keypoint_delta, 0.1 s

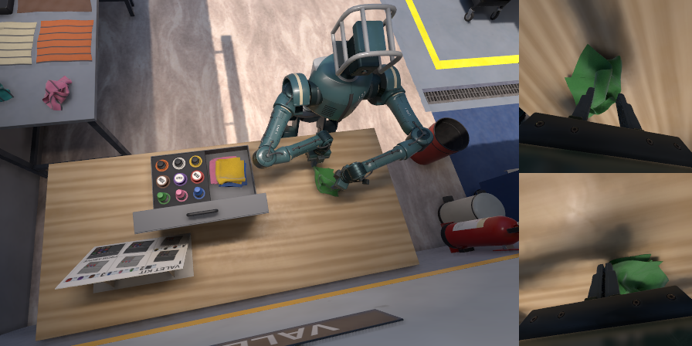R 405 1237 471, 4 97 -22, 98 0 20, 2. L 491 1182 357, -3 100 4, -50 2 -87, 40. Base. Camera 1287, 9 94 32, 99 -10 0

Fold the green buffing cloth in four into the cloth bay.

R500500500496500499504500501 L511501500508499496493499503 B500500500
